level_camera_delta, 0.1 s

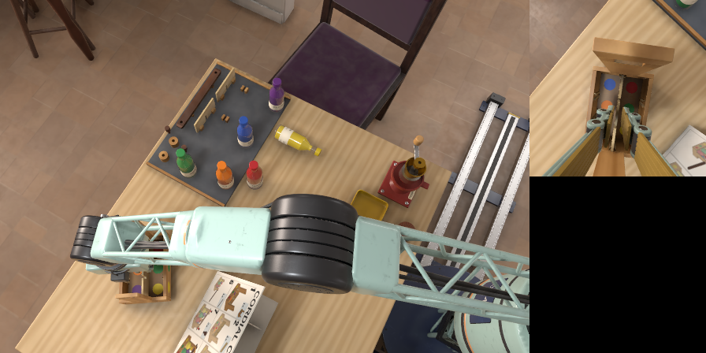R -334 1195 169, -1 100 0, 100 1 8, 17. Base. Camera 1276, 0 94 33, 100 0 0

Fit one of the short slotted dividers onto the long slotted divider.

R512483498501502499500 B500500500
